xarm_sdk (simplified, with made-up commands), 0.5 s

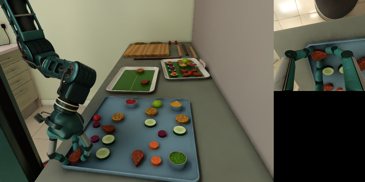R 212 -395 20, 0 0 -100, 91 41 0, 40, tips 0 -28 152, 25 14 152, -24 14 153. Base. Camera 287 -838 427, 25 85 -46, 95 -32 -6
arm.set_servo_cartesian([211.7, -394.7, 19.7, 179.9, 0.2, 114.1])
arm.set_gripper_position(229)
arm.move_thumb(0.0, -28.3, 152.3)
arm.move_index(24.9, 14.4, 152.2)
arm.move_middle(-23.8, 13.7, 152.8)
base.move(0.0, 0.0, 0.0)

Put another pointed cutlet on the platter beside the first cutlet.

arm.set_servo_cartesian([211.6, -394.9, 24.9, 179.9, 0.2, 114.1])
arm.set_gripper_position(123)
arm.move_thumb(0.0, -22.7, 150.6)
arm.move_index(18.4, 10.1, 149.5)
arm.move_middle(-15.3, 8.5, 149.1)
